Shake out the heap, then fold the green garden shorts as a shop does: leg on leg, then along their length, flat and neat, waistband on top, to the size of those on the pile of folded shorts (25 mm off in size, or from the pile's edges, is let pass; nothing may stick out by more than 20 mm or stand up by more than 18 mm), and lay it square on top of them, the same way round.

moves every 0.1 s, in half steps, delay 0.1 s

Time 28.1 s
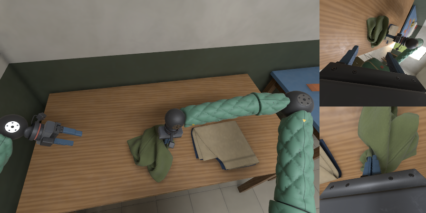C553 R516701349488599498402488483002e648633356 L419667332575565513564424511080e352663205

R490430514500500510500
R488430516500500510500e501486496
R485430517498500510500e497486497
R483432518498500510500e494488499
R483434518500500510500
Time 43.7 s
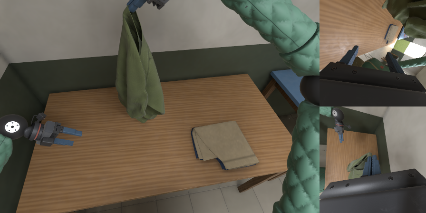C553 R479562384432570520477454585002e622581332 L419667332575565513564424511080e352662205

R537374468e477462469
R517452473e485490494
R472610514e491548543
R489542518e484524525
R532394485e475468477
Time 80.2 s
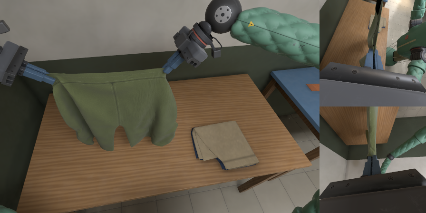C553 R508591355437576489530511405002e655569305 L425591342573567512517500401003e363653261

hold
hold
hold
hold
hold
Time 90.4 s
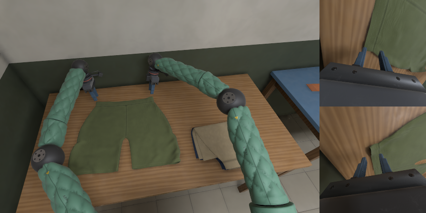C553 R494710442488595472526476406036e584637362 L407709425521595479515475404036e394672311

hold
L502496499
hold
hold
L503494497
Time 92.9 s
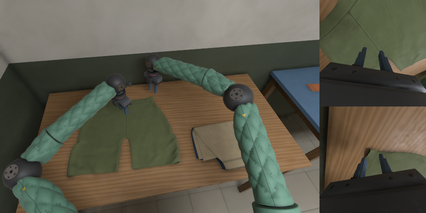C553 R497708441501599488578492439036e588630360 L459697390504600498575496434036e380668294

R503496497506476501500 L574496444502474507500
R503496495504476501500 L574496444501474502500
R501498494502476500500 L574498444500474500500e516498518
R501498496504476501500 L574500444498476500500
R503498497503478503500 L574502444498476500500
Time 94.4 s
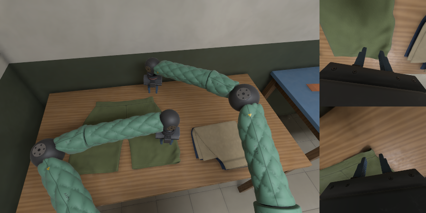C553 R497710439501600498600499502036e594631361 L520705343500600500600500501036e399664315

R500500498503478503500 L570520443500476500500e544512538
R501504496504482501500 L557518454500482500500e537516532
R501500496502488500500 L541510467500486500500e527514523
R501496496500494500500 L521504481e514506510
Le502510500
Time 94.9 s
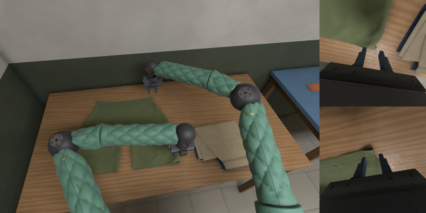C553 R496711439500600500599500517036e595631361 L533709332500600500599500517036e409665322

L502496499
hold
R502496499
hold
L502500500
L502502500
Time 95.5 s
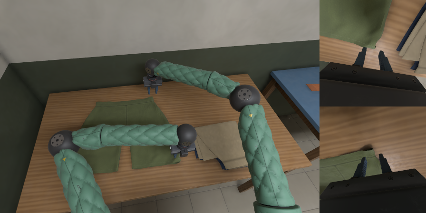C553 R496711439500600500599500517036e595632361 L533709332500600500599500517036e409665322

hold
hold
hold
R501506496500500502500 L502506499
R500516494 L504518501
R500528492501500504500 L505532503499498504500
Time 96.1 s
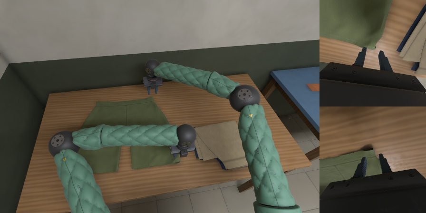C553 R496713438499600499599501517036e595633361 L533712333500600500599500517036e409666323

R500536492501500504500 L505538505
R500538492499500504500 L507542506499500504500
R499536489499498504500 L505542503499500504500
R498530491501498504500 L503532503501500504500
R500522492501500504500 L504522501
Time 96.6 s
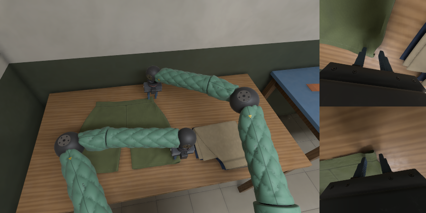C553 R495723437496600499598504518036e598637363 L534723335496600499598504517036e412672325

L504512499
hold
R500496498
hold
hold
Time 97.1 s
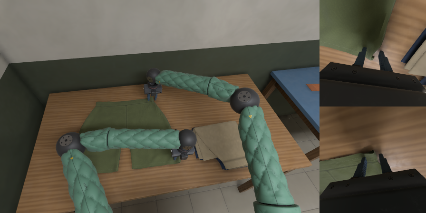C553 R495725436495600499598506517036e598638363 L534725335496600499598504517036e412673325

hold
hold
R502496500
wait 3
R500498498 L500498498
R500500498 L500502498
R502502499 L502504499
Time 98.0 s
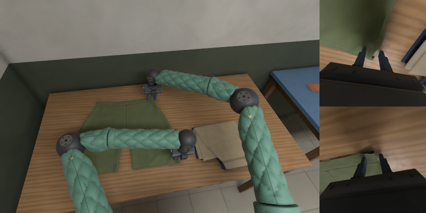C553 R495725437494600499598506517036e598639363 L534725335496600499598504517036e412673325

R502504499 L502502499
R502504499 L502502499
R500502498 L500502498
R500502498 L500502498
R501504496 L502502499
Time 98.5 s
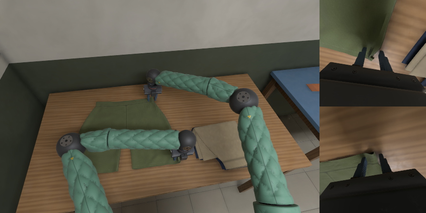C553 R495727437494600499598506517036e598639364 L534726335496600499598504517036e412674325

L502502499
R502504499
hold
hold
hold
L502502499
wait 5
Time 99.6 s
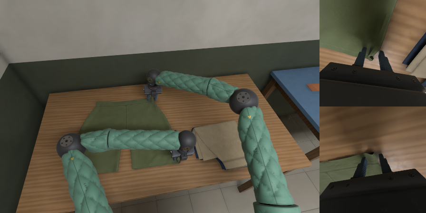C553 R495727437494600499598506517036e598640364 L534727335495600499598505517036e412674325

hold
R500502498500500498497 L500502498500500500497
hold
R500504498500500500497
L500502498500500500497
R503502497500500500497
L502502499500500500497
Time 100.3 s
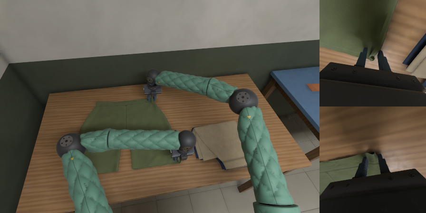C553 R494727437494600499598506517027e598640364 L534727334495600499598505517030e412674325

R502504499500500498497
L502502499500500500497
R503504497500500498497
L502502499500500498497
R504504499500500500497
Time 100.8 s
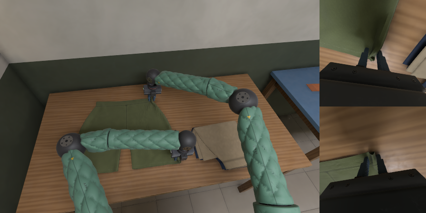C553 R494727436494600500598506517022e597640364 L533727335495600499598505517022e412674325

L502504499500500500497
R505504497500500500497
L502502499500500500497
R502504499500500498497
L502502499500500500497
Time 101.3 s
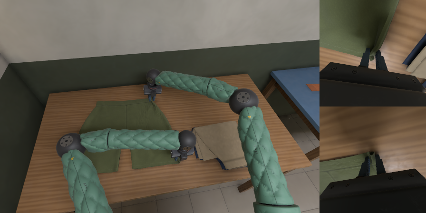C553 R495727436494600500598506517015e598640364 L534727335495600499598505517018e412674325

R502504499500500500497
L502504499500500500497
R503504497500500498497
L500502498
R500504498500500500497
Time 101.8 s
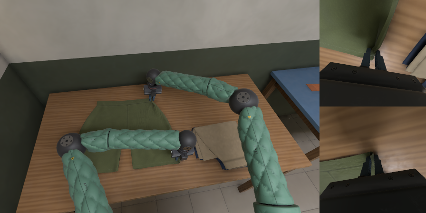C553 R495726436494600500598506517011e597640364 L534727335495600499598505517014e412674325

hold
L499502498
R500504498
R499504498 L499504498
hold
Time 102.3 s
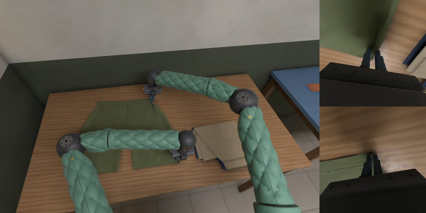C553 R494726436494600499598506517007e597640364 L533727335495600499598505517014e412674325

R499504498 L499502498
hold
R499504496 L499502498
R499504496 L499502498
R499504498
L499504498
hold
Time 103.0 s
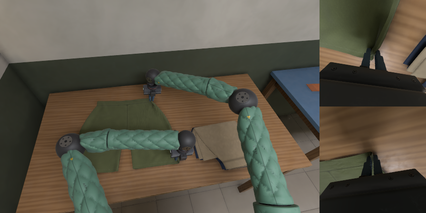C553 R494726436494600500598506517007e597640364 L533727334495600499598505517014e411674324

L500502498
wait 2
L500502498500500500493
L500502498500500500493
L499502498500500500494
L499504498500500500495
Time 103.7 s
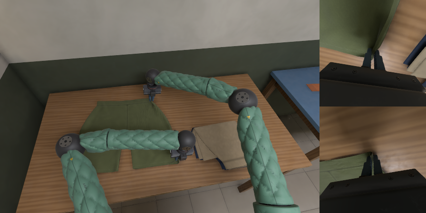C553 R494726436494600500598506517007e597640364 L533727334495600499598505517008e411674324

L500504498
hold
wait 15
R497494495500500502500 L497490497500498502500
R495484497499500506500 L490474498499498506500
R491472496498500510495 L485456494498500510500
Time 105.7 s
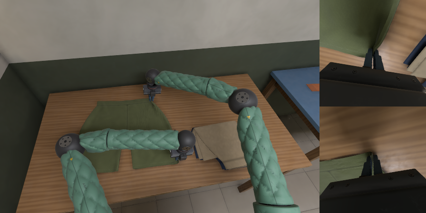C553 R493726436493600499598507517006e597640364 L532725334494600499598506518004e411672324

R487460495497500512500 L481440493499500512500
R485454494499500512500 L477432492499500512500e496438493
R484456496501500511500 L471434493497500512490e490414483
R483458496503500511500 L467436494497500512500e484426480
R478462497503500511500 L465438493498500510500e484428473
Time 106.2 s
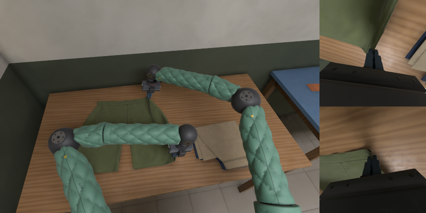C553 R489716436484599498597516517003e600637363 L525709333484599497597517518003e410653321

R476462496503500511500 L463442493498500510500e481418467
R475464494504500509500 L463442493498500510500e480432466
R477462494504500507500 L461440492e475434459
R477464494505500505500 L461442492e470446455
R476462496507502504500 L459444492e465468456
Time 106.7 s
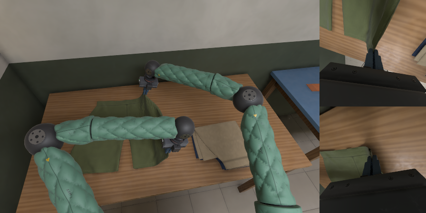C553 R482707435476597502596524518003e599634362 L514694332477597496596523517003e403632310

R474464496510502502500 L457448491500500502500
R472466495508500502500 L454448493e464480456
R472468495508500502500 L455450491e468460447
R471468493508502500500 L455450491500500500500e463466443
R473468493509502498500 L453452490500500498500e457492448
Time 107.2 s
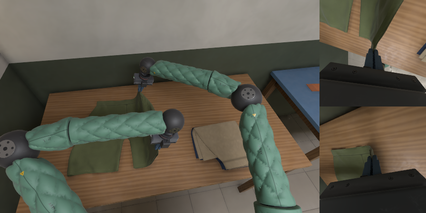C553 R474698434474596509595524519003e594628360 L501680330477597496596523517003e393623295

R470470495509502496500 L451456492501500494500e452512451
R468472494512502495500 L449456491502500492500e451518449
R468472494512502493500 L449458491502500492500e453518447
R468472494511502490500 L447458491502498492500
R468476494510502492500 L447464491500500492500
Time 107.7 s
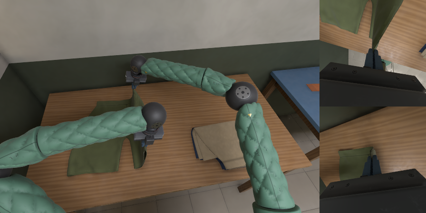C553 R465691432480596518597517519003e583622356 L487669328484599497597517517003e380625279

R467478494512500493500 L445470490500500490500
R467484494512500493500 L445480490502500490500
R465490493510502494500 L443486490502500490500
R463494493509502496500 L441490489502500490500
R465494493511502497500 L439492489502500490500e457542434
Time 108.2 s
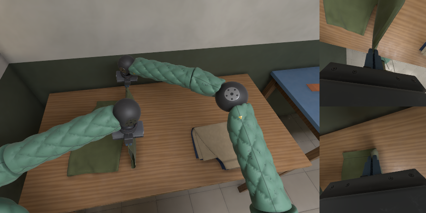C553 R456688431486595526598509519003e574620353 L472664326492600499598508518003e370632266

R465492493511500499500 L439494489500500490500e461540433
R463492493511500499500 L437494488501500488500
R463496493511502499500 L439496489503500488500
R465498493511502499500 L441500489502500490500
R467502494508500500500 L441506489502500490500
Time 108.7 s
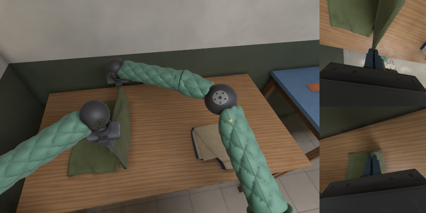C553 R444687430489593536598505518003e561619348 L453663323504600501598496518003e359645244

R467508494508500502500 L443514490500500490500
R467512494508500502500 L445522490500500490500
R467514494508500502500 L447526491502500490500
R472514495508500500500 L457522491502500492500e486532447
R484510496 L471516493501500494500
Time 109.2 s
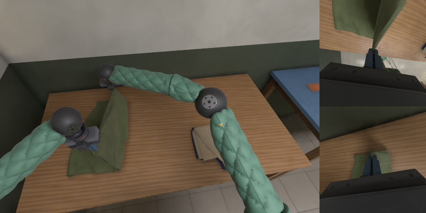C553 R434691428488590542598504518003e553622346 L437669321514599503597486517003e354655227

R495504497 L486508497
L499500498
hold
R502496499502500500500
hold
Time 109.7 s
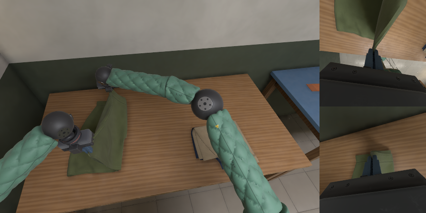C553 R433692428488589543598504519003e552622345 L434671320515599503597484517003e353657225

hold
hold
R504496499
R506496500 L504494499
R506496500
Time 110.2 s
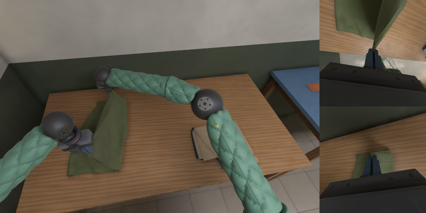C553 R433692428488589544598504519003e551622345 L434671320515599503597484517003e353657225

hold
hold
hold
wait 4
Le501492496
Le502482492
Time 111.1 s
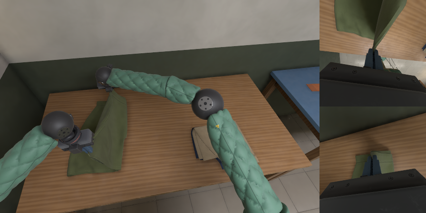C553 R433692428488589544598504519003e552622346 L434671320515599503597484517003e353656225

Le502482492
Le501488494
Le503484495
Le502484492
Le502484492
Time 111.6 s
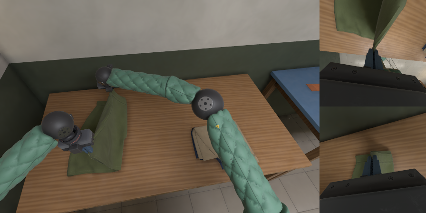C553 R433692428488589544598504519003e552622346 L434671320515599503597484517003e354651222

Le503486497
Le503482495
Le503482495
Le503482495
Le504480493
